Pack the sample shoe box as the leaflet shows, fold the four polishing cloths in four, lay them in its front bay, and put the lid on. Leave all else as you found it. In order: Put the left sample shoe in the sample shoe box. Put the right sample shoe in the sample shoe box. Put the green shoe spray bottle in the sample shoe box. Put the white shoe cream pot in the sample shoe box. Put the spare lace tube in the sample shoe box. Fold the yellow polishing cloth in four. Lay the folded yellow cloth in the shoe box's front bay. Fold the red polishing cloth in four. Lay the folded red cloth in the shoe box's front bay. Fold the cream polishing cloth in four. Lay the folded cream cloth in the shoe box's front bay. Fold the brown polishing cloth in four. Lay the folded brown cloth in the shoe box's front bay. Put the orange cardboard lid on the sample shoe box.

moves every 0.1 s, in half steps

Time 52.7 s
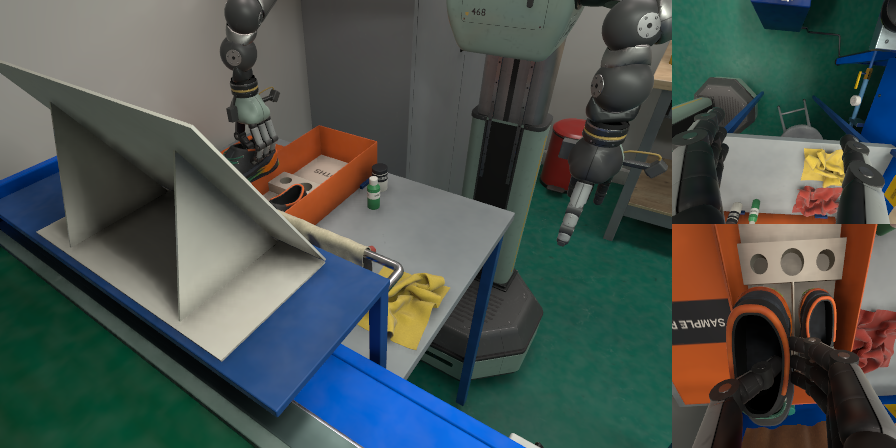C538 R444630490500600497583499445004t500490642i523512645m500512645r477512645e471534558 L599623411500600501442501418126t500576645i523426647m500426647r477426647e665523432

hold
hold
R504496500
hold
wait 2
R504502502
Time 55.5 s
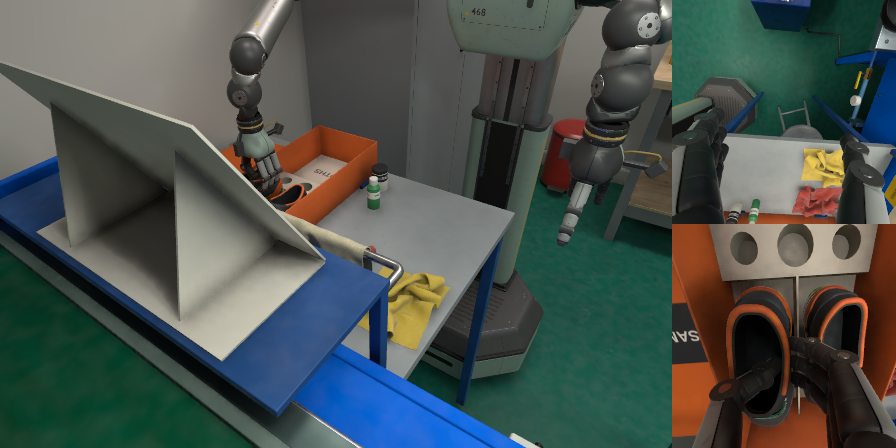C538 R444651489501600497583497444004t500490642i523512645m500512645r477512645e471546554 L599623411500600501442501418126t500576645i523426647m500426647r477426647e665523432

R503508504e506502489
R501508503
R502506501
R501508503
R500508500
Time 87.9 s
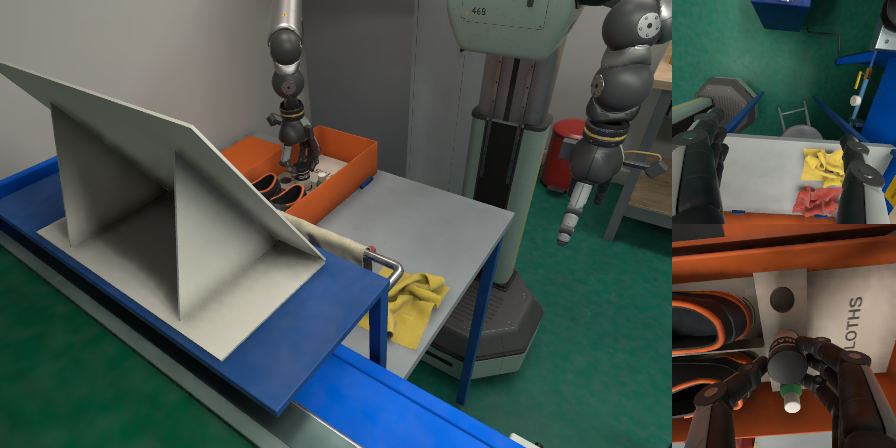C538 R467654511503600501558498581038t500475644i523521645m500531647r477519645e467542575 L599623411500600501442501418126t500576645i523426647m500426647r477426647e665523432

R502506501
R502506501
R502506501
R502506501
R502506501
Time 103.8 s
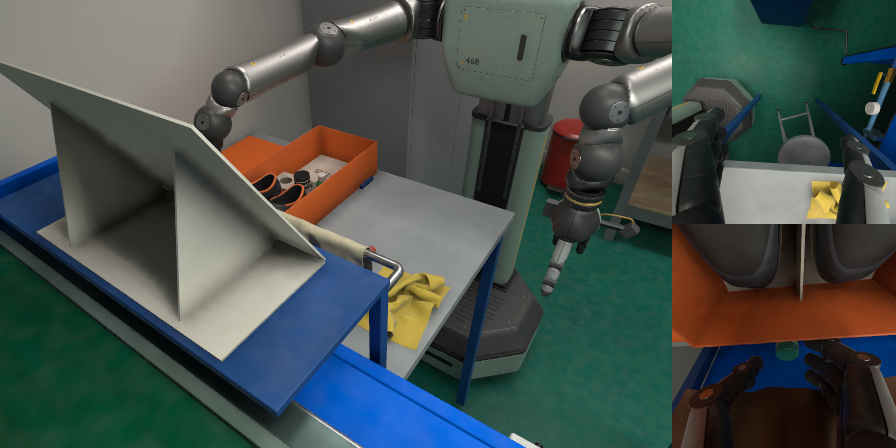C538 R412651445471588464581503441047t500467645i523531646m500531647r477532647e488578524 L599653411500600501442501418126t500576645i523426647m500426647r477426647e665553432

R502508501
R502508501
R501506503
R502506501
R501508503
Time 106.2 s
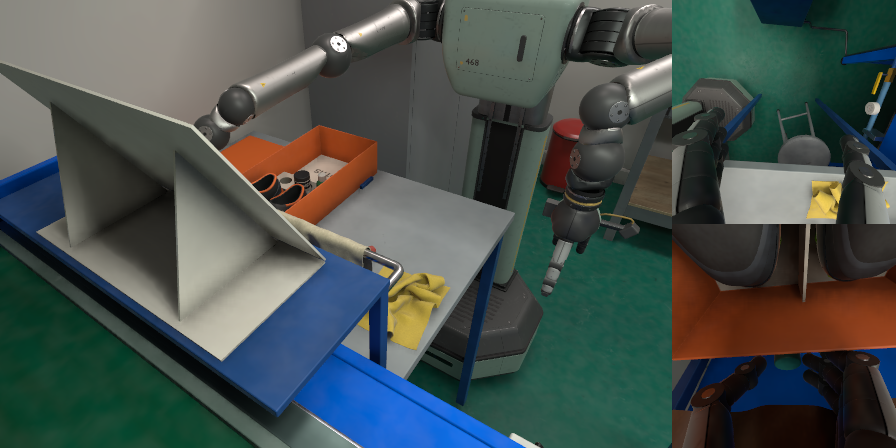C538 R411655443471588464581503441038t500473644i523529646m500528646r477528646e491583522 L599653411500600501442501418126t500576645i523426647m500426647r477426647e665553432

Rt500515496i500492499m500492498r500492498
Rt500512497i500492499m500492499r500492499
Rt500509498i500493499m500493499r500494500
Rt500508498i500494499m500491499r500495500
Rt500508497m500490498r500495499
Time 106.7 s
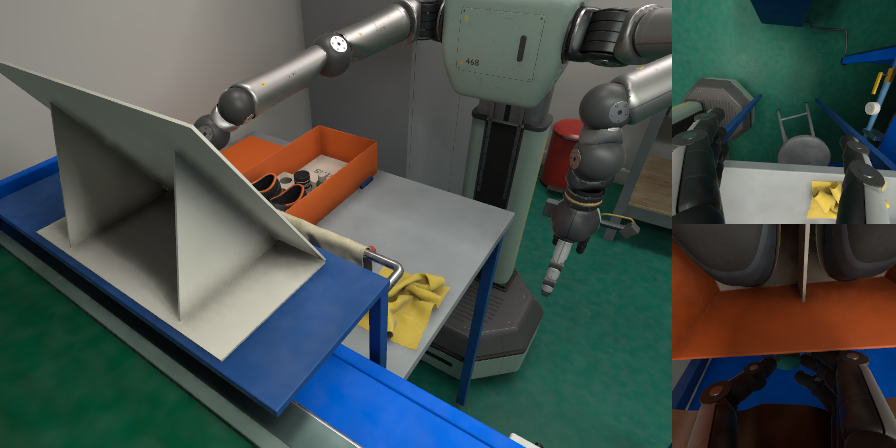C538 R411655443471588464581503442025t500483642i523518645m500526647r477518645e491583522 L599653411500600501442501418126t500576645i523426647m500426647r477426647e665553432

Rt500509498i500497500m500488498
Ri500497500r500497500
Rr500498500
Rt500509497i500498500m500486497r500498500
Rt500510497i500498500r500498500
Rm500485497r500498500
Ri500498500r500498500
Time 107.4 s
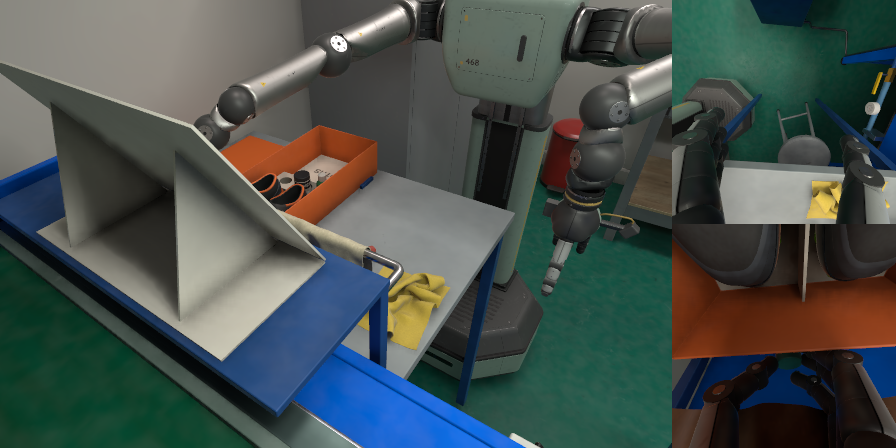C538 R411655443471588463581503442024t500485643i523513645m500527648r477513644e491583522 L599653411500600501442501418126t500576645i523426647m500426647r477426647e665553432

hold
hold
Rt500510496i500498500m500483496r500499500
R505496507
R506494510
R506490510
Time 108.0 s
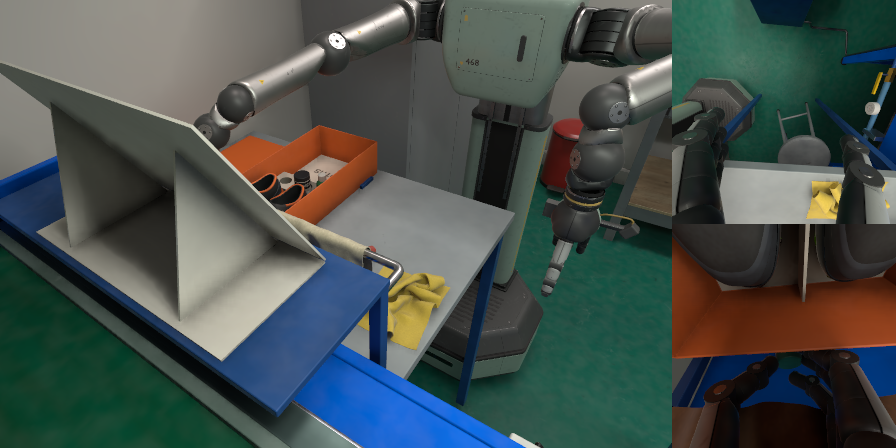C538 R411655444471588464581503441024t500485643i523511645m500527648r477511644e490582522 L599653411500600501442501418126t500576645i523426647m500426647r477426647e665553432

R508488511
R508486511
R510486512
R509486509
R508488511
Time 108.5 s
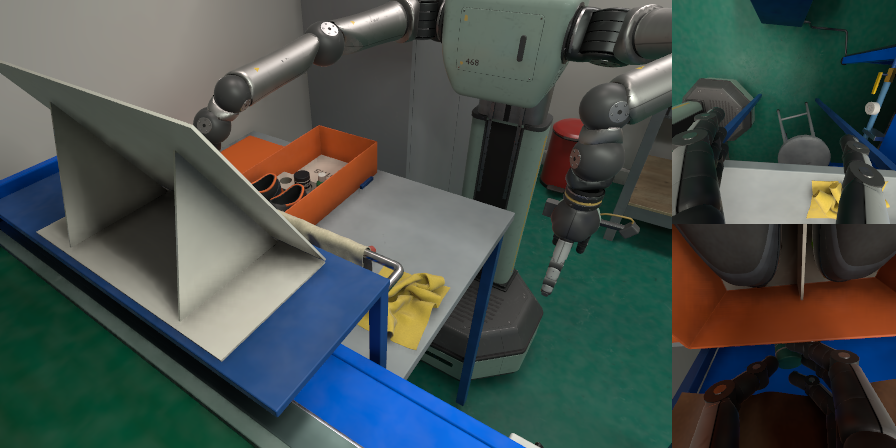C538 R412651445470588464581503441024t500485643i523511645m500527648r477511644e487577526 L599653411500600501442501418126t500576645i523426647m500426647r477426647e665553432

R508488511
R508486511
R506488510
R507488508
R507488508
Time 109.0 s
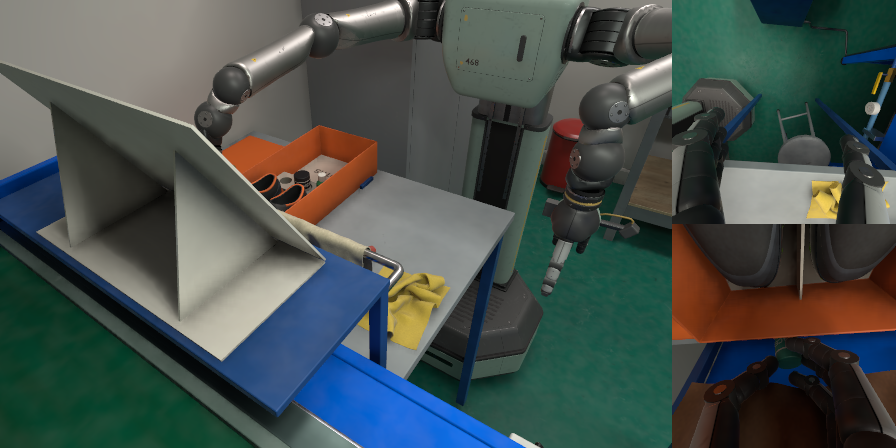C538 R413649446470588464581503441024t500485643i523511645m500527648r477511644e484574530 L599653411500600501442501418126t500576645i523426647m500426647r477426647e665553432

R507488508
R506488510
R506488510
R506488510
R505486507
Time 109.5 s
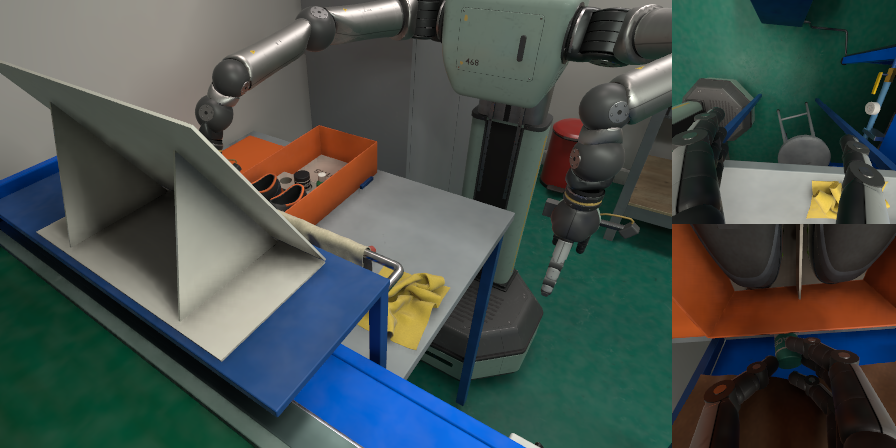C538 R414646447470588464581503441024t500485643i523511645m500527648r477511644e482571533 L599653411500600501442501418126t500576645i523426647m500426647r477426647e665553432

R506486505
R505488507
R506488510
R507488508
R505488507
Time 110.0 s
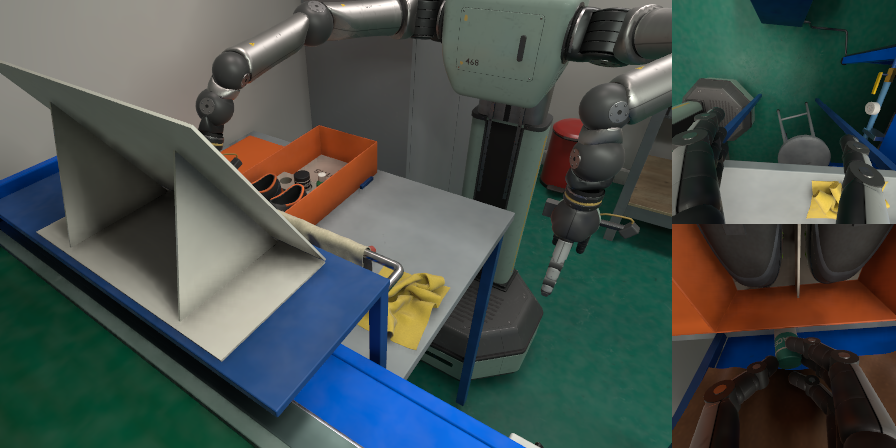C538 R415643448471588464581503441024t500485643i523511645m500527648r477511644e481568535 L599653411500600501442501418126t500576645i523426647m500426647r477426647e665553432

R504488505
R504486505
R503486506
R503488506
R502488505
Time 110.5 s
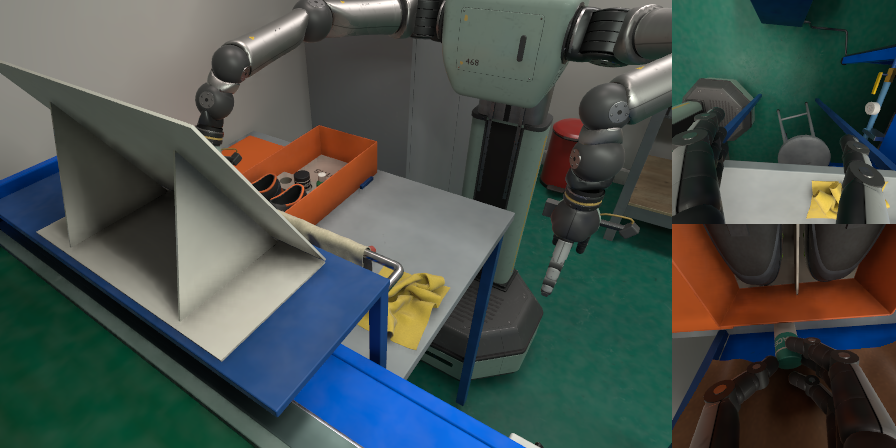C538 R415640448471588464581503441024t500485643i523511645m500527648r477511644e480566536 L599653411500600501442501418126t500576645i523426647m500426647r477426647e665553432

R503486504
R504486505
R504486505
R502488505
R503488504
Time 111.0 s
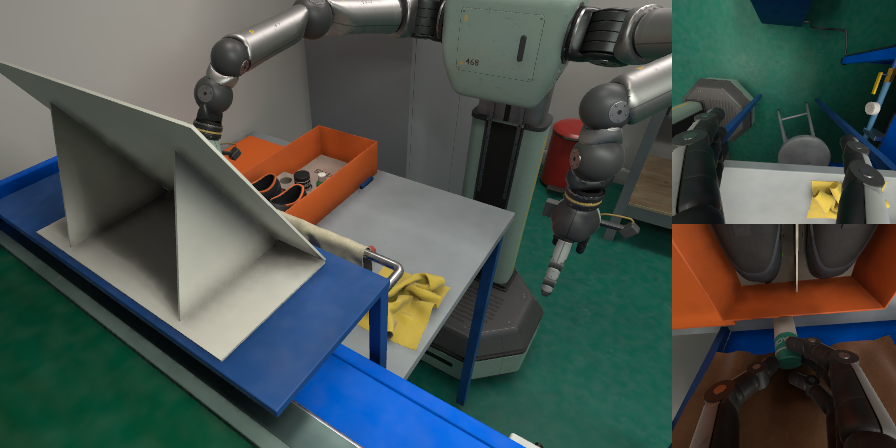C538 R415637449470588464581503441024t500485643i523511645m500527648r477511644e480565537 L599653411500600501442501418126t500576645i523426647m500426647r477426647e665553432

R503488504
R504486505
R504486505
R503486504
R503486504
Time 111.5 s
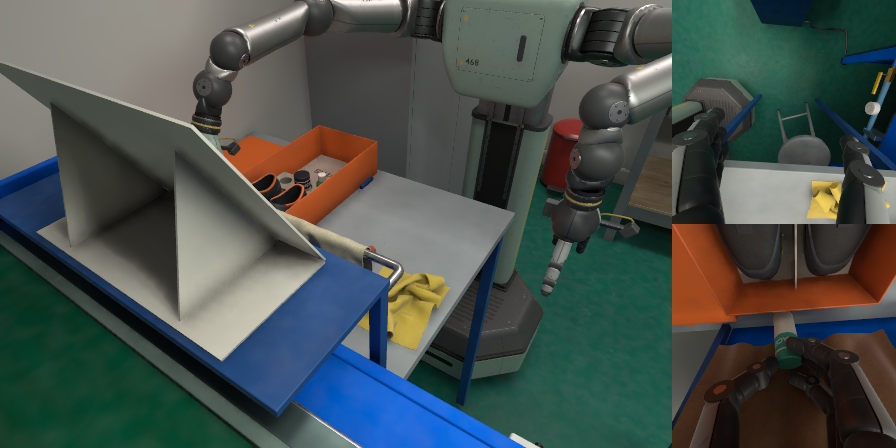C538 R415633449470588464581503441024t500485643i523511645m500527648r477511644e481563537 L599653411500600501442501418126t500576645i523426647m500426647r477426647e665553432

R503488504
R503488504
R504486505
R504486505
R502488505
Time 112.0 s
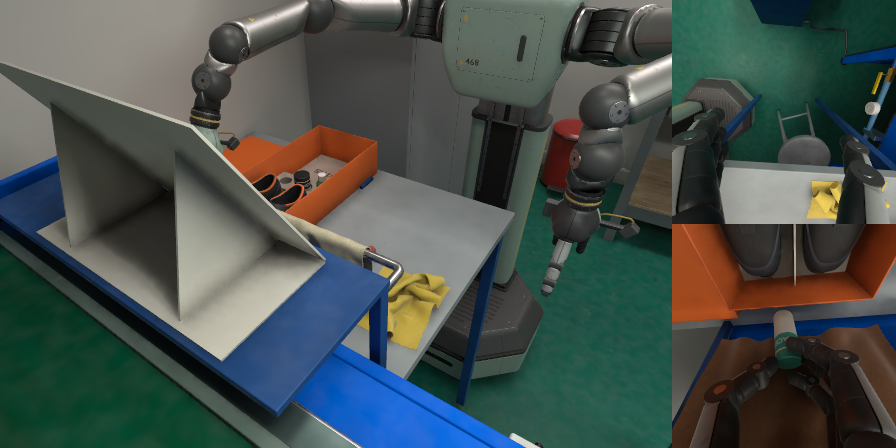C538 R415630449470588464581503441024t500485643i523511645m500527648r477511644e481562537 L599653411500600501442501418126t500576645i523426647m500426647r477426647e665553432

R502488505
R503486504
R503486504
R504488505
R504488505
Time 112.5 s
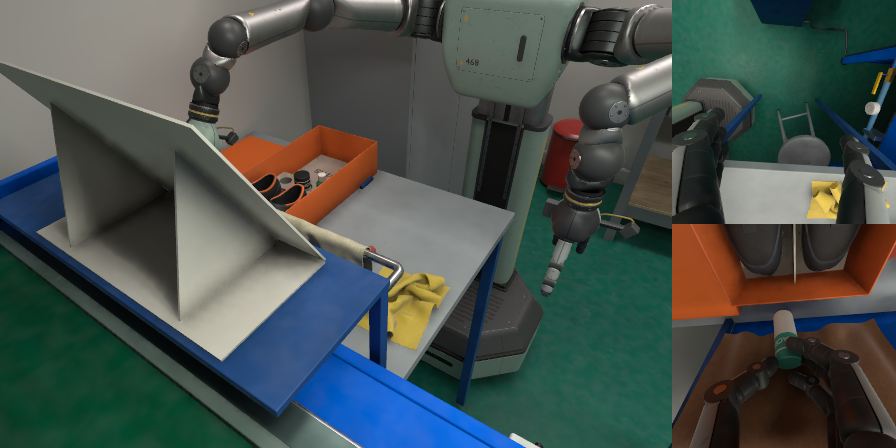C538 R415627449470588464581503441024t500485643i523511645m500527648r477511644e482560536 L599653411500600501442501418126t500576645i523426647m500426647r477426647e665553432

R503488504
hold
hold
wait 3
R503500504
R502500501
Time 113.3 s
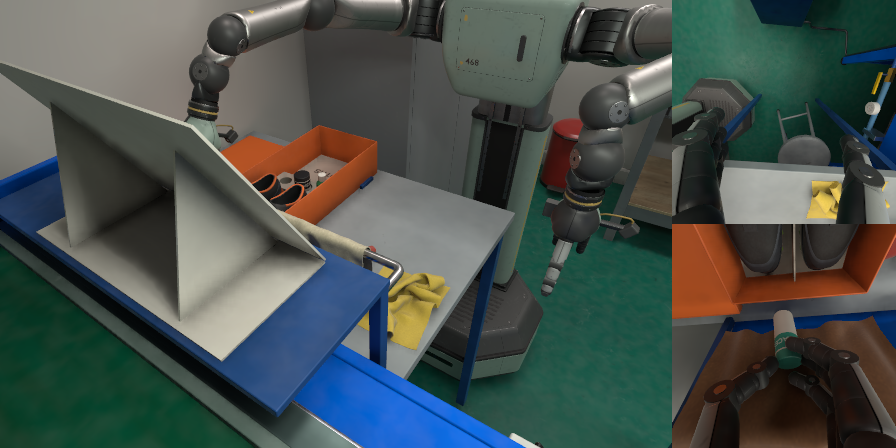C538 R415626449470588464581503441024t500485643i523511645m500527648r477511644e482560536 L599653411500600501442501418126t500576645i523426647m500426647r477426647e665553432

hold
R503498504
hold
hold
hold
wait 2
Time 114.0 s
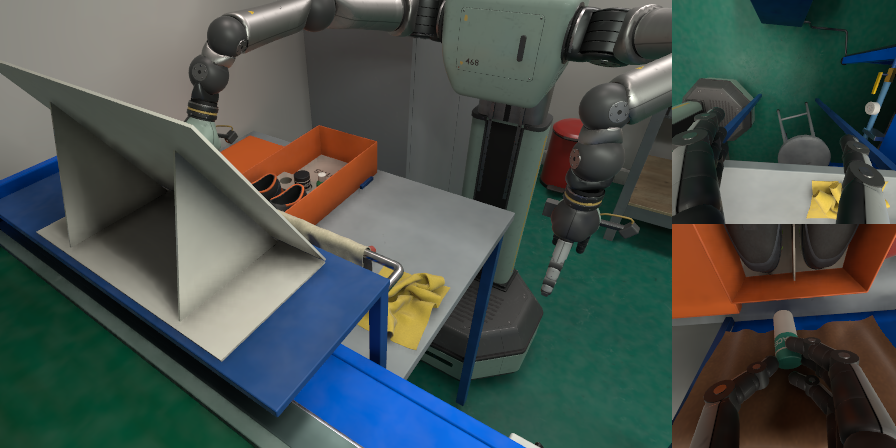C538 R415626448470588464581503441024t500485643i523511645m500527648r477511644e482560535 L599653411500600501442501418126t500576645i523426647m500426647r477426647e665553432

hold
hold
hold
R510496514
R519494528
R527490543
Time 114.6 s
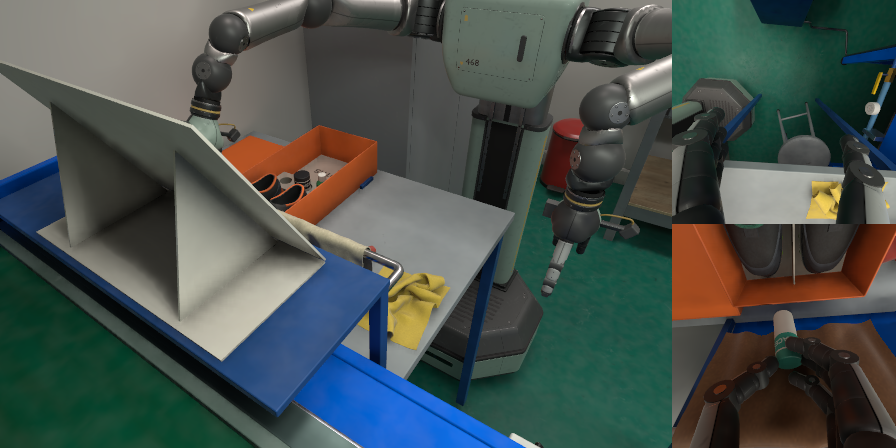C538 R417626451470588464581503441024t500485643i523511645m500527648r477511644e479558541 L599653411500600501442501418126t500576645i523426647m500426647r477426647e665553432

R536486553
R540488557500504500500
R541492555500510500500
R538496553500520500500
R534496552501526498500
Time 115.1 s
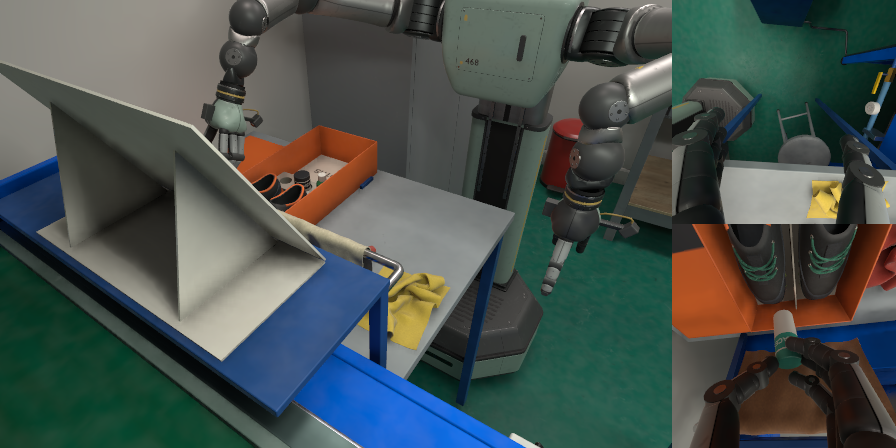C538 R427624465467588466576503435024t500485643i523511645m500527648r477511644e472555561 L599653411500600501442501418126t500576645i523426647m500426647r477426647e665553432

R530496552501528498500
R528496551500530500500
R525498551500530500500
R523498550501530498500e501490512
R522498548501530498500e505478507
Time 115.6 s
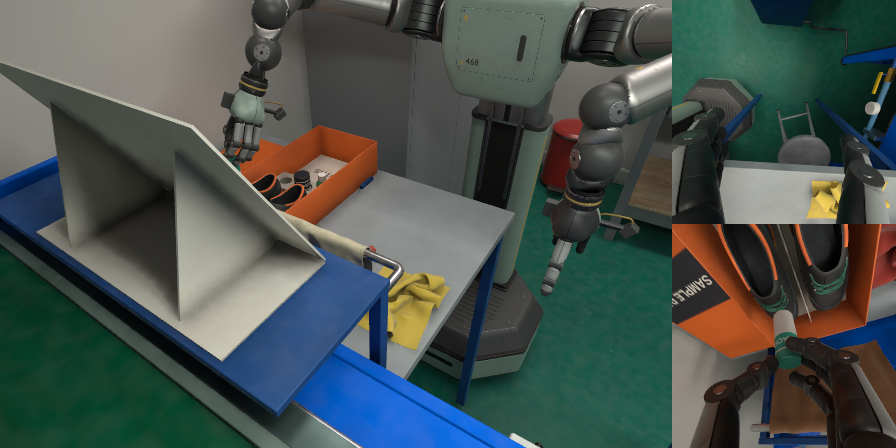C538 R433623479459588476555503416024t500485643i523511645m500527648r477511644e471554569 L599653411500600501442501418126t500576645i523426647m500426647r477426647e665553432

R522498550500530500500e506476505
R522498550500530500500e508474506
R522498550501530498500e510472503
R522498550503530499500e512470499
R523498550500530500500e511472501
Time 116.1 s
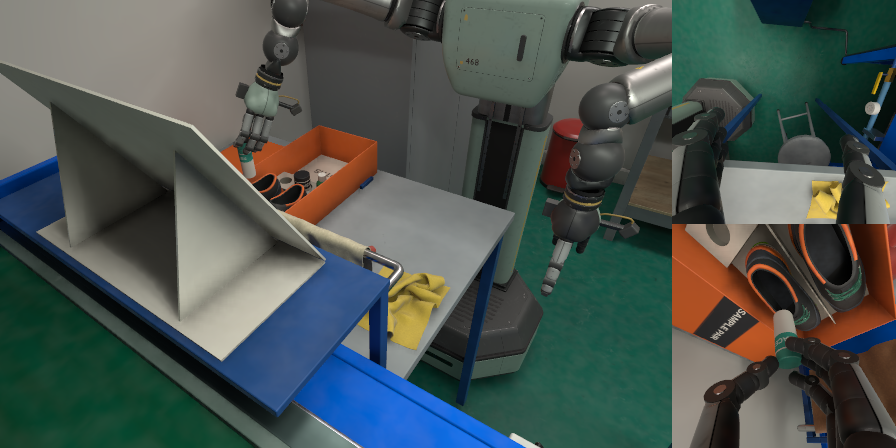C538 R439623492454588489529503404024t500485643i523511645m500527648r477511644e473547573 L599653411500600501442501418126t500576645i523426647m500426647r477426647e665553432

R527498552498530499500e512470504
R529500553499530497500e514466507
R533502558497530496500e515466515
R535504563496530495500e512474524
R535506563496528495500e510478528
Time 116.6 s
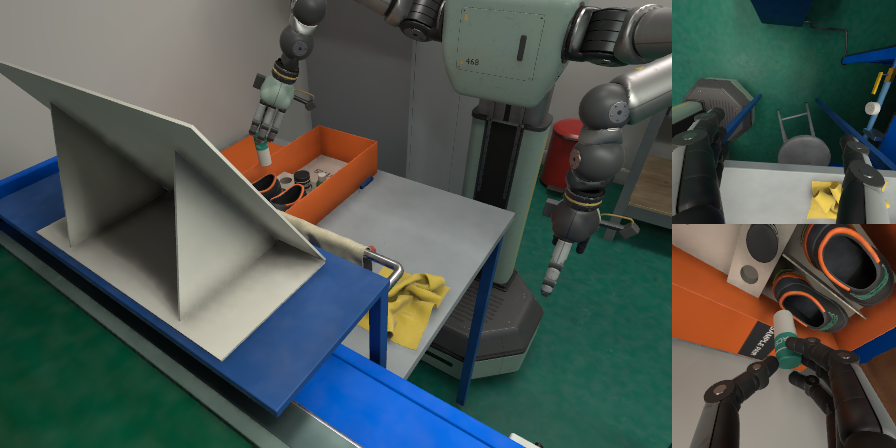C538 R447624508454589499501500400024t500485643i523511645m500527648r477511644e476538578 L599653411500600501442501418126t500576645i523426647m500426647r477426647e665553432

R534508561496528495500e507484526
R529510553496530495500e506486519
R524516544496528495500e506488510
R516524531496522495500e501498503
R508532520497514496500
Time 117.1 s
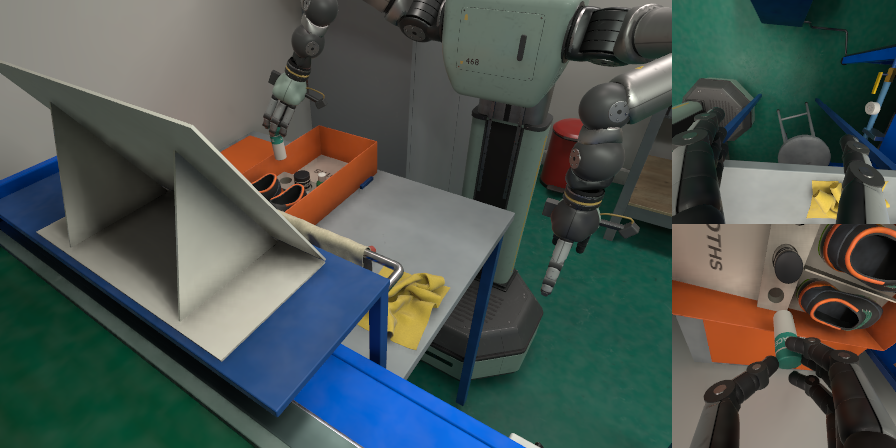C538 R454628521458591506476495403024t500485643i523511645m500527648r477511644e478535584 L599653411500600501442501418126t500576645i523426647m500426647r477426647e664553432

R502548513
R503560508500502500500
R502554505
R500540504
R501520503
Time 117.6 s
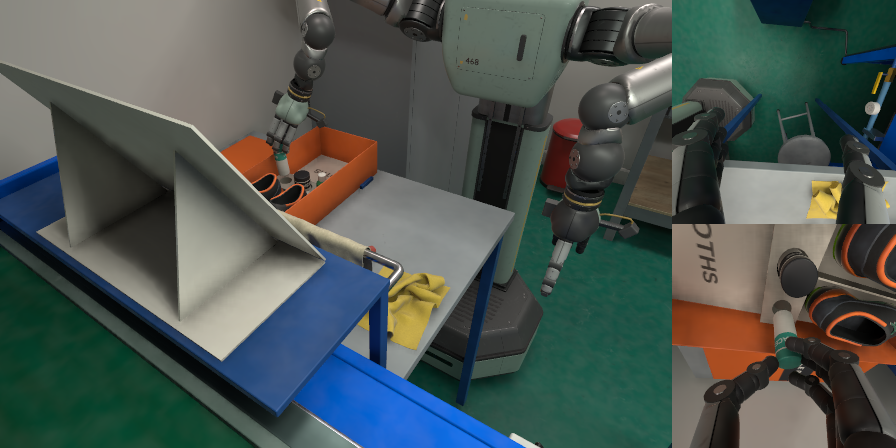C538 R454642523459591507473495404024t500485643i523511645m500527648r477511644e474542582 L599653411500600501442501418126t500576645i523426647m500426647r477426647e665553432

hold
R504498502
hold
hold
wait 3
R500498500
